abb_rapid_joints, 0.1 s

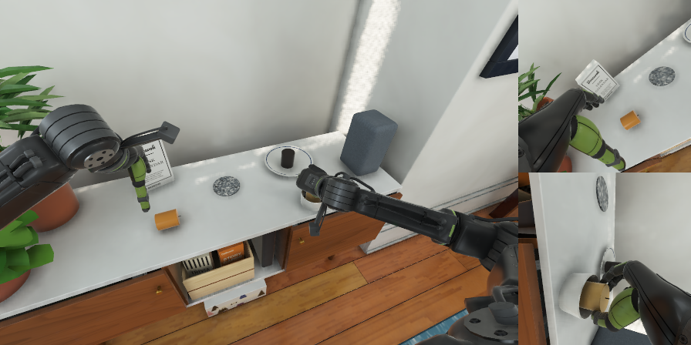R joints 29 63 -46 114 12 -59 12, 519 -370 68, 35 -60 -72, 86 50 0, 42, tips 15 17 124, 24 76 126, 6 73 125, -10 42 56, -22 42 51. L joints 78 28 -65 107 49 -99 66, 525 79 230, 0 0 -100, -100 0 0, 96, tips 15 12 123, 21 -106 124, 4 -106 125, -13 -107 122, -28 -104 102. Torso joints 134. Camera 111 -30 593, 69 -26 -68, -35 -94 0
T_ROB_R: MoveAbsJ [28.6,62.9,-45.8,114.2,11.8,-59.4,11.7], vmax, fine, tool0;
T_ROB_R: g_MoveTo 42.3;
T_ROB_R: Set_thumb [15.1,17.1,124.2];
T_ROB_R: Set_index [24.0,75.8,125.5];
T_ROB_R: Set_middle [6.0,73.0,125.4];
T_ROB_R: Set_ring [-10.3,41.9,56.0];
T_ROB_R: Set_little [-21.9,41.8,50.6];
T_ROB_L: MoveAbsJ [77.9,28.5,-64.7,107.4,48.5,-98.7,65.7], vmax, fine, tool0;
T_ROB_L: g_MoveTo 96.0;
T_ROB_L: Set_thumb [15.1,12.0,123.1];
T_ROB_L: Set_index [21.1,-105.7,124.2];
T_ROB_L: Set_middle [4.0,-106.2,125.3];
T_ROB_L: Set_ring [-12.5,-106.9,121.5];
T_ROB_L: Set_little [-28.1,-104.4,102.2];
Set_torso [134.5];

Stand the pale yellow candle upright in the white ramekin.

T_ROB_R: MoveAbsJ [28.5,62.7,-45.8,114.0,11.6,-59.3,11.8], vmax, fine, tool0;
T_ROB_R: g_MoveTo 27.7;
T_ROB_R: Set_thumb [16.7,39.1,119.4];
T_ROB_R: Set_index [22.7,63.3,123.4];
T_ROB_R: Set_middle [5.5,61.6,122.3];
T_ROB_R: Set_ring [-10.6,42.1,55.8];
T_ROB_R: Set_little [-21.4,41.8,50.5];
